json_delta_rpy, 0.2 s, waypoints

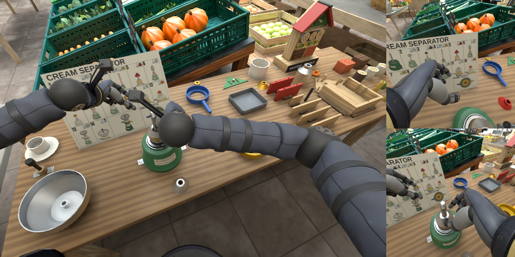R 489 150 980, 19 55 -82, 95 -31 1, 18, tips 15 23 124, 15 69 126, 7 44 66, -10 42 59, -22 40 54. L 569 271 991, 33 -47 -82, -83 -56 -1, 36, tips 15 -12 125, 15 -82 125, 6 -44 74, -10 -40 66, -21 -39 60. Base. Head 6 50. Camera 127 8 1405, 63 6 -77, 10 -100 0

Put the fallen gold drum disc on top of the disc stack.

{"right": {"position": {"x": 0.3, "y": -32.0, "z": 34.8}, "grip": 0.36, "thumb": {"thumb_x": 0.0, "thumb_y": -11.0, "thumb_z": 0.0}, "index": {"index_x": 0.0, "index_y": 13.0, "index_z": 0.0}, "middle": {"middle_x": -1.0, "middle_y": 0.0, "middle_z": 6.0}, "ring": {"ring_x": 0.0, "ring_y": 0.0, "ring_z": 2.0}, "little": {"little_x": 0.0, "little_y": 0.0, "little_z": 2.0}}, "left": {"position": {"x": -0.2, "y": -0.5, "z": 0.0}, "thumb": {"thumb_x": 0.1, "thumb_y": -0.1, "thumb_z": 0.0}, "index": {"index_x": 0.0, "index_y": -0.1, "index_z": 0.0}, "middle": {"middle_x": 0.5, "middle_y": -0.1, "middle_z": 0.4}, "ring": {"ring_x": -0.1, "ring_y": -0.2, "ring_z": -0.4}, "little": {"little_x": -0.4, "little_y": -0.1, "little_z": -0.6}}, "head": {"pan": -0.1, "tilt": 0.0}}
